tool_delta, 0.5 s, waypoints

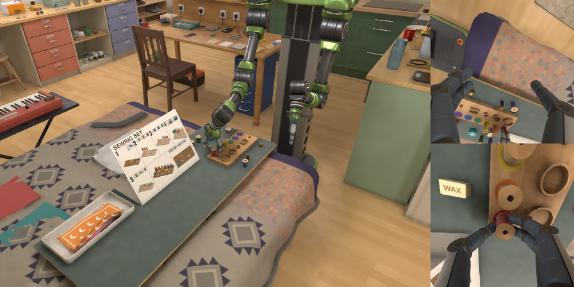R -20 992 1388, 2 100 -9, 91 -6 -41, 20, tips 0 -17 145, 12 19 146, -12 20 146. L 373 865 1332, -1 100 -1, -25 -1 -97, 100, tips 0 59 146, 12 -58 146, -12 -58 146. Base. Camera 1042, -1 56 83, 100 1 0

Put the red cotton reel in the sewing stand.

R500500503500500500510t500494500i500506500m500506500 L500500500500500500501t500500500i500500501m500500501 B500500500
